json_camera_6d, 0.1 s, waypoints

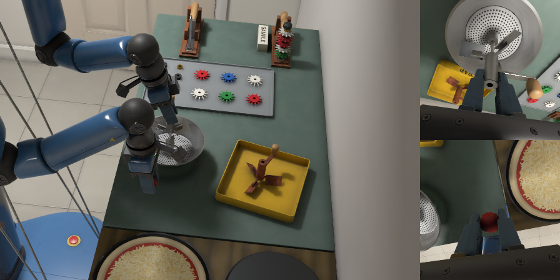R -140 101 1357, 5 67 74, -15 73 -66, 27. L -100 -64 1492, 25 65 72, -7 -73 68, 22. Base. Camera 1217, 6 -68 -73
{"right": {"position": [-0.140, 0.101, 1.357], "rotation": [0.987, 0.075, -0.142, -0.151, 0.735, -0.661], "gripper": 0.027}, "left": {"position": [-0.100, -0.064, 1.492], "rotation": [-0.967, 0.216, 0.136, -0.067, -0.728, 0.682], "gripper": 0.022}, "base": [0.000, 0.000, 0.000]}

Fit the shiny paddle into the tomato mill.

{"right": {"position": [-0.141, 0.101, 1.357], "rotation": [0.987, 0.073, -0.140, -0.149, 0.733, -0.663], "gripper": 0.022}, "left": {"position": [-0.102, -0.044, 1.514], "rotation": [-0.970, 0.207, 0.130, -0.062, -0.722, 0.690], "gripper": 0.000}, "base": [0.000, 0.000, 0.000]}
